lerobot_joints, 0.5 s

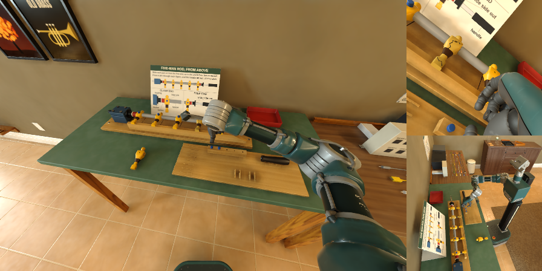R joints 73 33 -70 111 42 -98 76, 565 -52 103, 0 0 -100, 98 -18 0, 12, tips 18 28 106, 17 66 108, 7 43 74, -10 41 65, -21 39 59. Torso joints 654. Base. Head 0 44. Camera 144 -10 529, 71 0 -70, 0 -100 -1
{"j1.pos": 72.7, "j2.pos": 32.7, "j3.pos": -69.8, "j4.pos": 110.5, "j5.pos": 42.0, "j6.pos": -98.4, "j7.pos": 76.3, "grip.pos": 12, "thumb_x.pos": 17.7, "thumb_y.pos": 28.2, "thumb_z.pos": 106.4, "index_x.pos": 17.3, "index_y.pos": 66.5, "index_z.pos": 107.9, "middle_x.pos": 6.5, "middle_y.pos": 43.3, "middle_z.pos": 74.1, "ring_x.pos": -10.0, "ring_y.pos": 40.6, "ring_z.pos": 65.2, "little_x.pos": -21.3, "little_y.pos": 39.4, "little_z.pos": 58.8, "t1.pos": 654.2, "forward.pos": 0.0, "left.pos": 0.0, "turn_left.pos": 0.0, "pan.pos": -0.1, "tilt.pos": 44.0}

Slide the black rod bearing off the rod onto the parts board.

{"j1.pos": 75.2, "j2.pos": 35.0, "j3.pos": -67.2, "j4.pos": 103.5, "j5.pos": 45.1, "j6.pos": -94.5, "j7.pos": 68.3, "grip.pos": 13, "thumb_x.pos": 17.7, "thumb_y.pos": 28.3, "thumb_z.pos": 106.4, "index_x.pos": 17.0, "index_y.pos": 66.4, "index_z.pos": 108.1, "middle_x.pos": 6.5, "middle_y.pos": 43.6, "middle_z.pos": 73.8, "ring_x.pos": -10.0, "ring_y.pos": 40.1, "ring_z.pos": 65.5, "little_x.pos": -21.5, "little_y.pos": 39.4, "little_z.pos": 58.5, "t1.pos": 653.6, "forward.pos": -0.1, "left.pos": 0.0, "turn_left.pos": 0.0, "pan.pos": -0.1, "tilt.pos": 44.0}
